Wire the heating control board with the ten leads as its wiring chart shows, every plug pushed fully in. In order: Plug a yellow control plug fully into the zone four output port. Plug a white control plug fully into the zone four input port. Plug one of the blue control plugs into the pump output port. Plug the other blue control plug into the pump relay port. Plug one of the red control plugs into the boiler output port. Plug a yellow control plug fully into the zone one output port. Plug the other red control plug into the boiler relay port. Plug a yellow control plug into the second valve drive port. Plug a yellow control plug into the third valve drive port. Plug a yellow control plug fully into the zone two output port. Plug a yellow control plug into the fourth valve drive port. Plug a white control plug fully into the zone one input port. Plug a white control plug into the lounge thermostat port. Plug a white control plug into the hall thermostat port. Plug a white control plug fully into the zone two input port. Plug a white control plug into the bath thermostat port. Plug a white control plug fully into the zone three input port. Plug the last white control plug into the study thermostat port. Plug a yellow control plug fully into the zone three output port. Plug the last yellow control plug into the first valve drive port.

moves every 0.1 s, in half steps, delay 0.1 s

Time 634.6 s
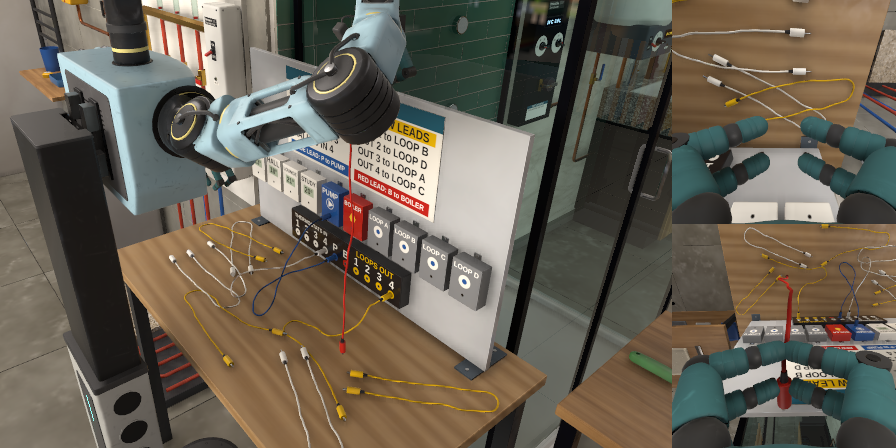C529 R520564484503600503438499579000t519495608i519506608m481511607r481489607e506547417 L418669607503600502437500578024t519520609i519480609m481480609r481520609e346585602

R497500498
hold
R497500498
hold
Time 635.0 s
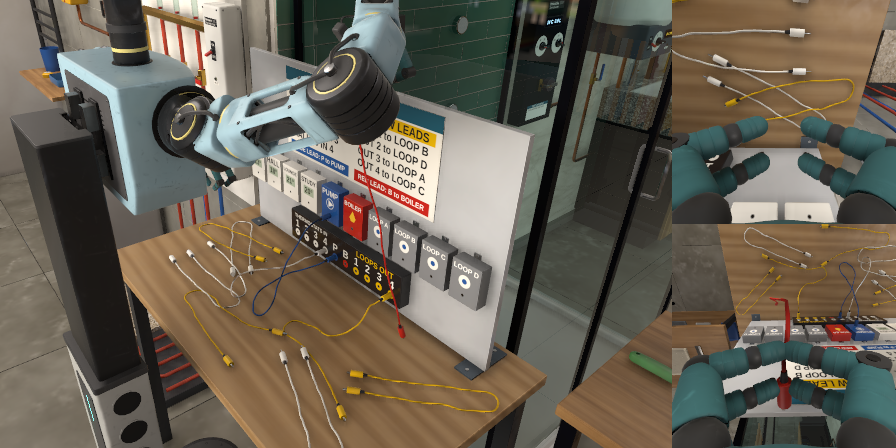C529 R520564484503600503438499579000t519495608i519506608m481511607r481489607e506547417 L418669607503600502437500578024t519520609i519480609m481480609r481520609e346585602

hold
hold
hold
hold
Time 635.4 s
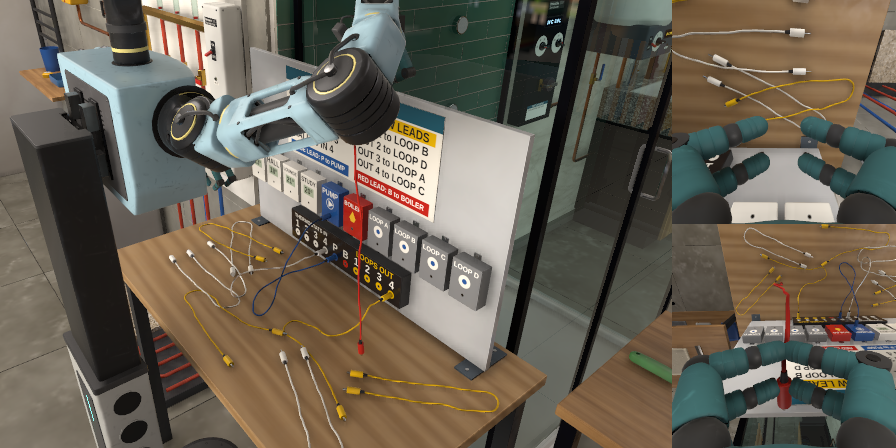C529 R520564484503600503438499579000t519495608i519506608m481511607r481489607e506547417 L418669607503600502437500578024t519520609i519480609m481480609r481520609e346585602

hold
hold
hold
hold
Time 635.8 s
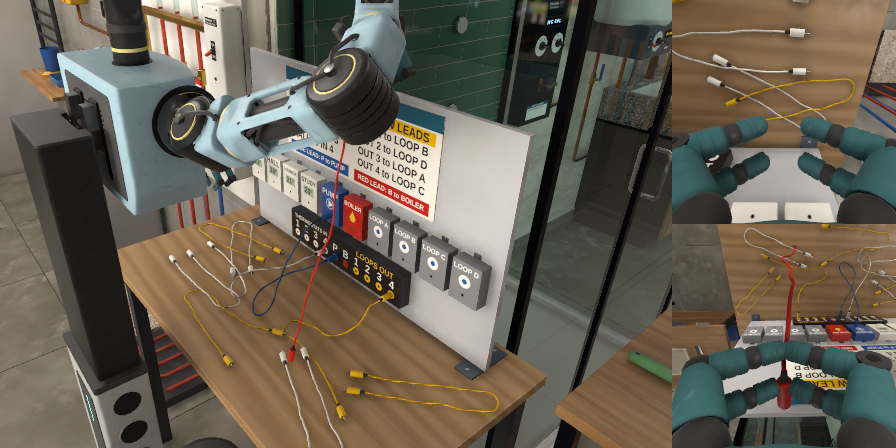C529 R520564484503600503438499579000t519495608i519506608m481511607r481489607e506547417 L418669607503600502437500578024t519520609i519480609m481480609r481520609e346585602

hold
hold
hold
hold
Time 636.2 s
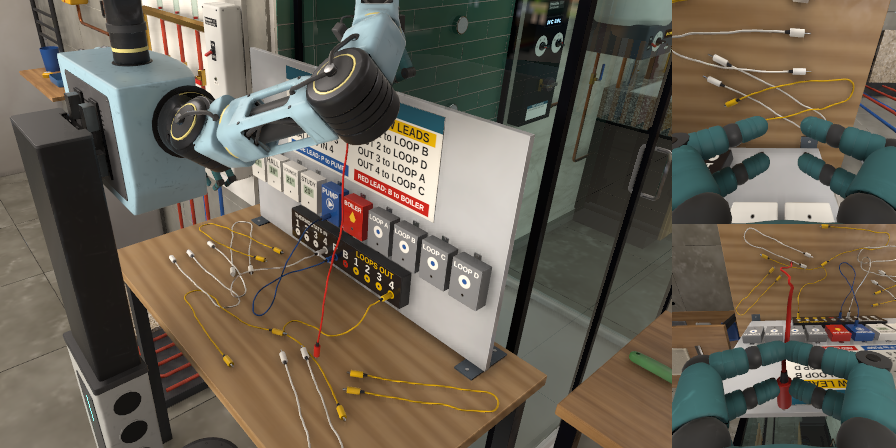C529 R520564484503600503438499579000t519495608i519506608m481511607r481489607e506547417 L418669607503600502437500578024t519520609i519480609m481480609r481520609e346585602

hold
hold
hold
hold
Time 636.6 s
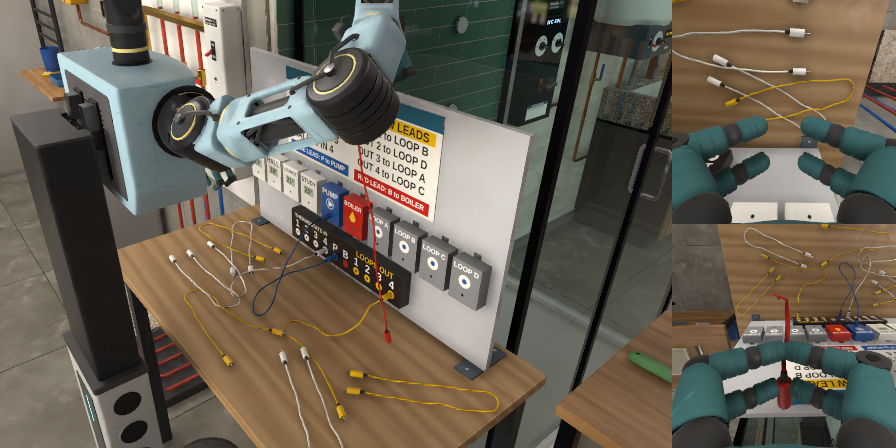C529 R520564484503600503438499579000t519495608i519506608m481511607r481489607e506547417 L418669607503600502437500578024t519520609i519480609m481480609r481520609e346585602

hold
hold
hold
hold
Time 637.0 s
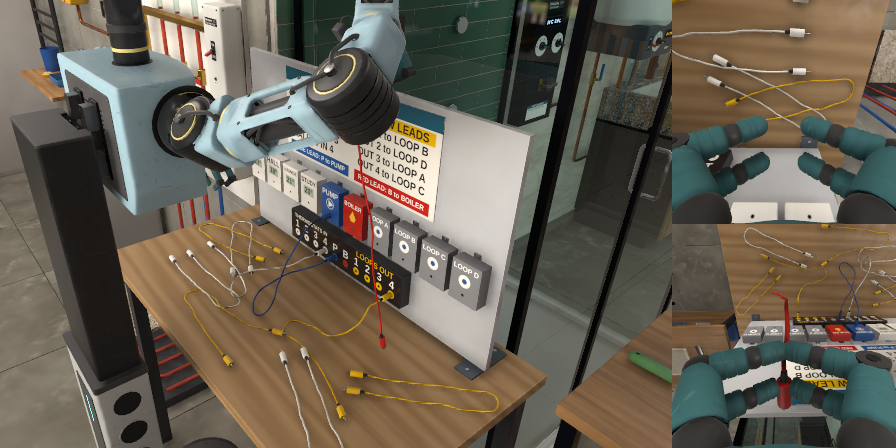C529 R520564484503600503438499579000t519495608i519506608m481511607r481489607e506547417 L418669607503600502437500578024t519520609i519480609m481480609r481520609e346585602

hold
hold
hold
hold
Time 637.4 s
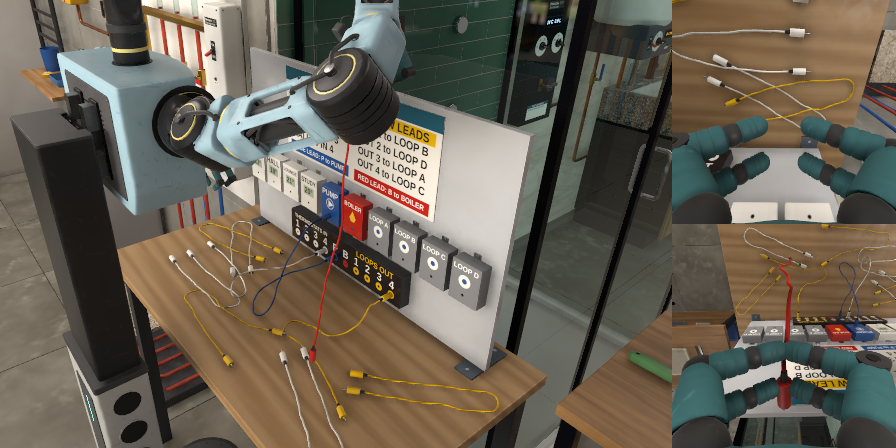C529 R520564484503600503438499579000t519495608i519506608m481511607r481489607e506547417 L418669607503600502437500578024t519520609i519480609m481480609r481520609e346585602

hold
hold
hold
hold
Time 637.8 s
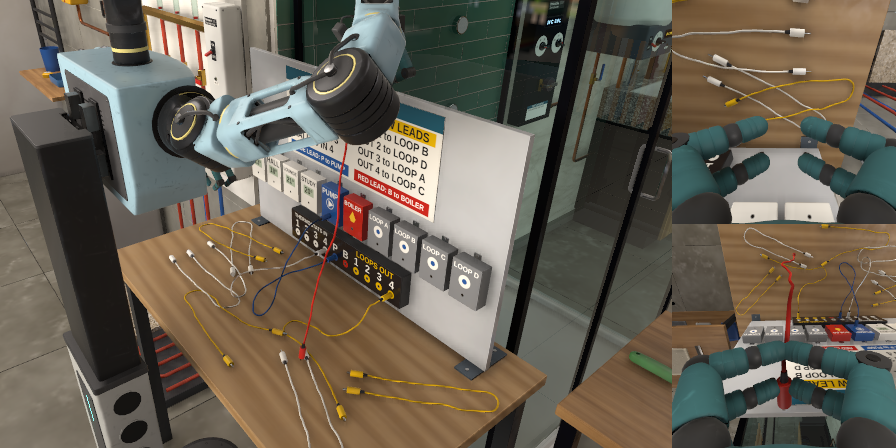C529 R520564484503600503438499579000t519495608i519506608m481511607r481489607e506547417 L418669607503600502437500578024t519520609i519480609m481480609r481520609e346585602

hold
hold
hold
hold
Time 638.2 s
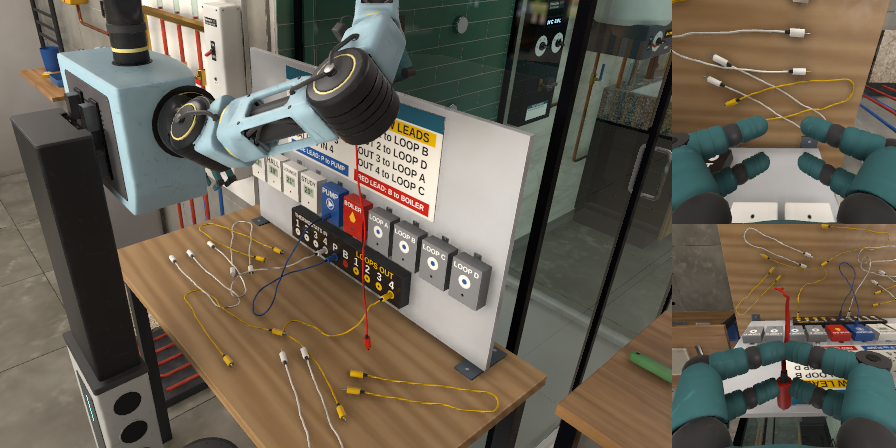C529 R520564484503600503438499579000t519495608i519506608m481511607r481489607e506547417 L418669607503600502437500578024t519520609i519480609m481480609r481520609e346585602

hold
hold
hold
hold
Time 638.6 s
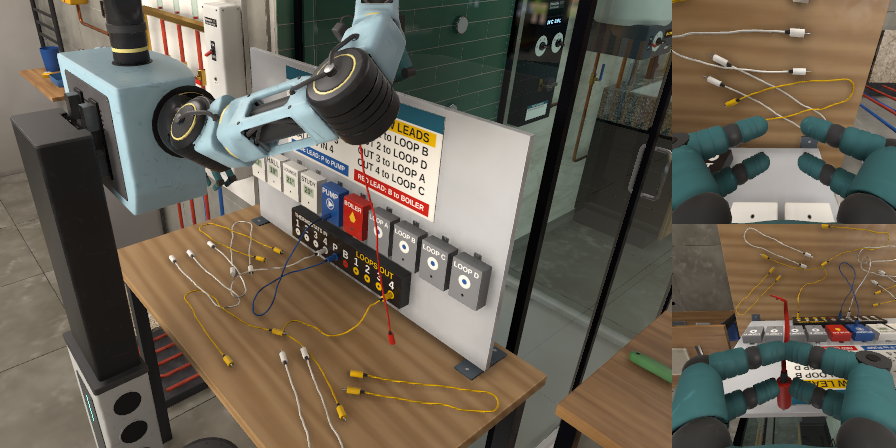C529 R520564484503600503438499579000t519495608i519506608m481511607r481489607e506547417 L418669607503600502437500578024t519520609i519480609m481480609r481520609e346585602

hold
hold
hold
hold
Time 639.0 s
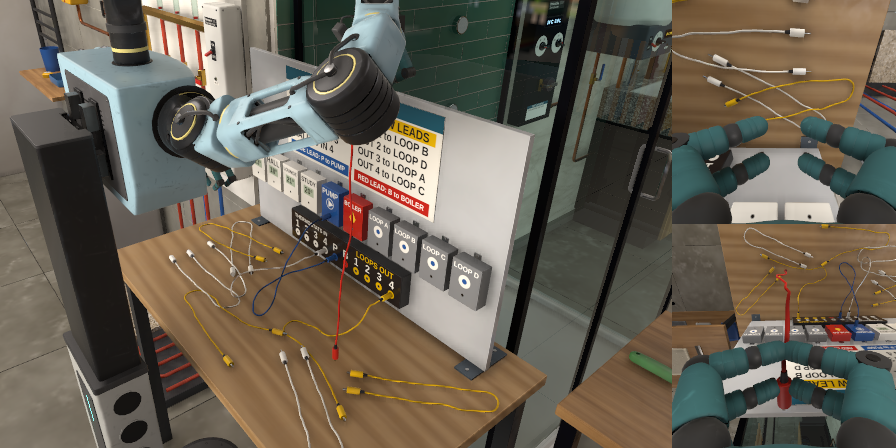C529 R520564484503600503438499579000t519495608i519506608m481511607r481489607e506547417 L418669607503600502437500578024t519520609i519480609m481480609r481520609e346585602

hold
hold
hold
hold
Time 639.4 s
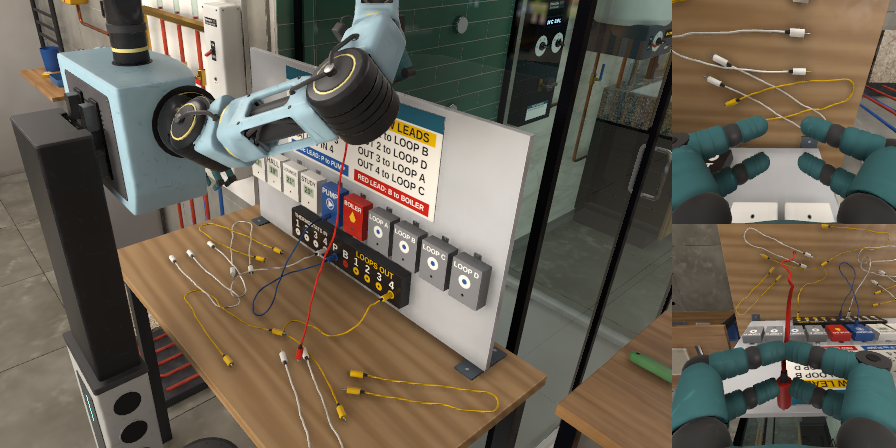C529 R520564484503600503438499579000t519495608i519506608m481511607r481489607e506547417 L418669607503600502437500578024t519520609i519480609m481480609r481520609e346585602

hold
hold
hold
hold
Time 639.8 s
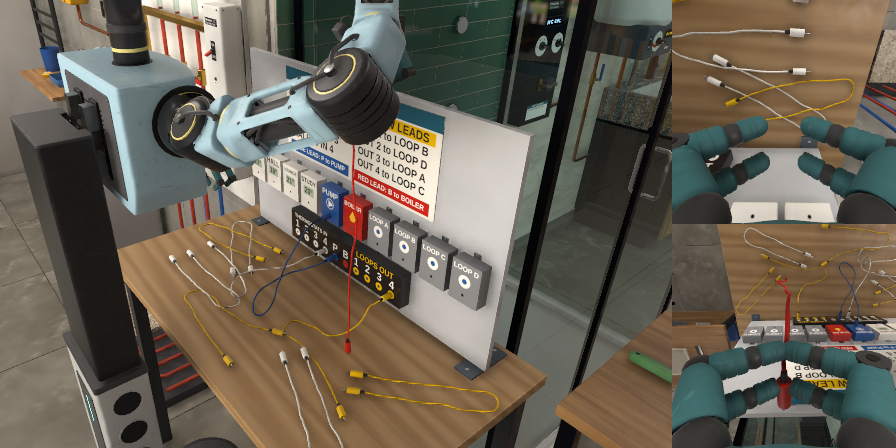C529 R520564484503600503438499579000t519495608i519506608m481511607r481489607e506547417 L418669607503600502437500578024t519520609i519480609m481480609r481520609e346585602

hold
hold
hold
hold
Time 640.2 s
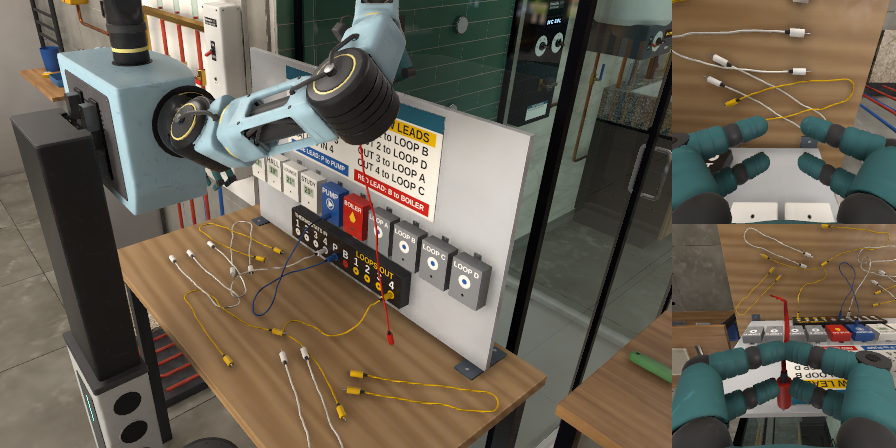C529 R520564484503600503438499579000t519495608i519506608m481511607r481489607e506547417 L418669607503600502437500578024t519520609i519480609m481480609r481520609e346585602

hold
hold
hold
hold
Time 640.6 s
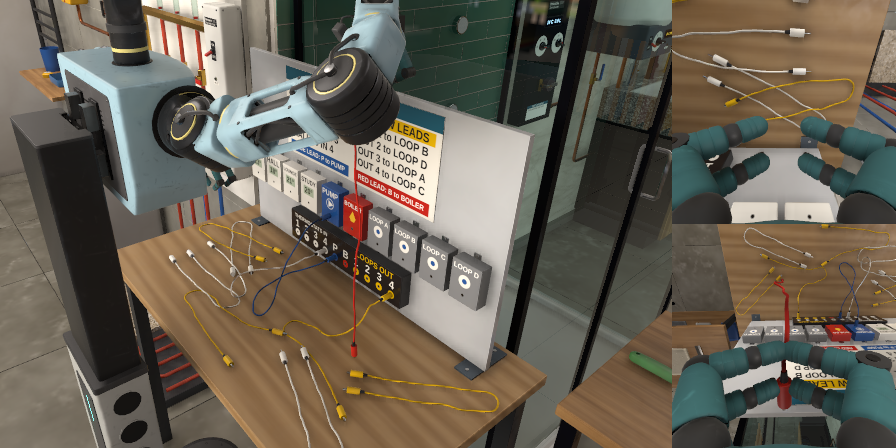C529 R520564484503600503438499579000t519495608i519506608m481511607r481489607e506547417 L418669607503600502437500578024t519520609i519480609m481480609r481520609e346585602

hold
hold
hold
hold
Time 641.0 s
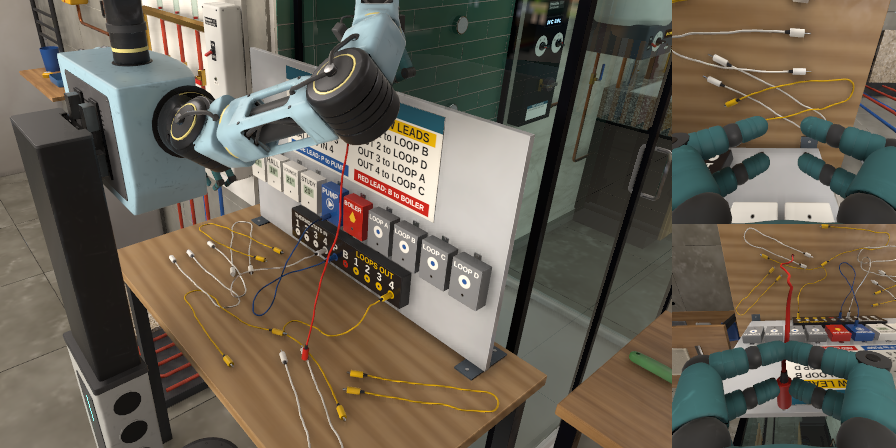C529 R520564484503600503438499579000t519495608i519506608m481511607r481489607e506547417 L418669607503600502437500578024t519520609i519480609m481480609r481520609e346585602

hold
hold
hold
hold
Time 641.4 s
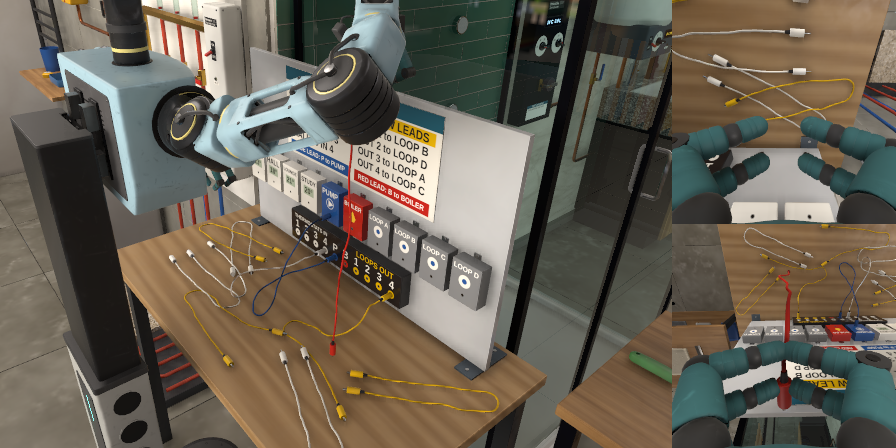C529 R520564484503600503438499579000t519495608i519506608m481511607r481489607e506547417 L418669607503600502437500578024t519520609i519480609m481480609r481520609e346585602

hold
hold
hold
hold
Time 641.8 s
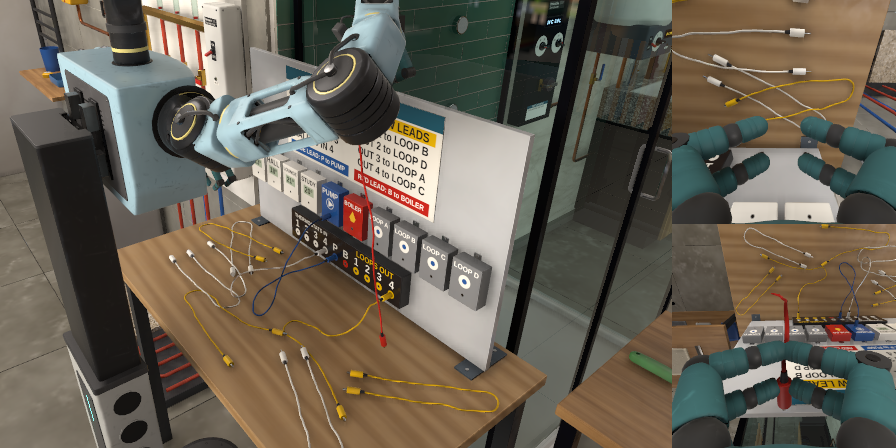C529 R520564484503600503438499579000t519495608i519506608m481511607r481489607e506547417 L418669607503600502437500578024t519520609i519480609m481480609r481520609e346585602

hold
hold
hold
hold
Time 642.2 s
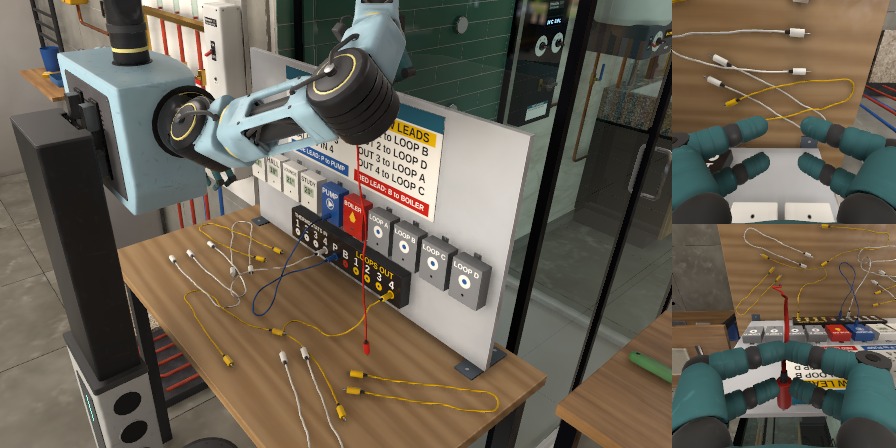C529 R520564484503600503438499579000t519495608i519506608m481511607r481489607e506547417 L418669607503600502437500578024t519520609i519480609m481480609r481520609e346585602

hold
hold
hold
hold
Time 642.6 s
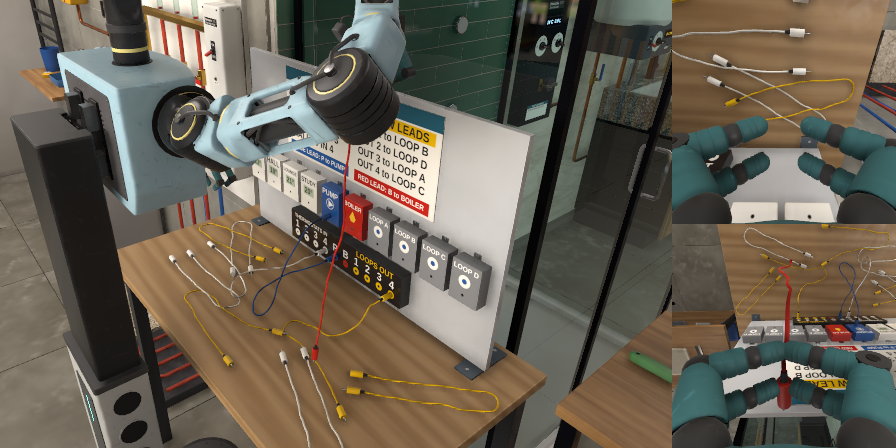C529 R520564484503600503438499579000t519495608i519506608m481511607r481489607e506547417 L418669607503600502437500578024t519520609i519480609m481480609r481520609e346585602

hold
hold
hold
hold
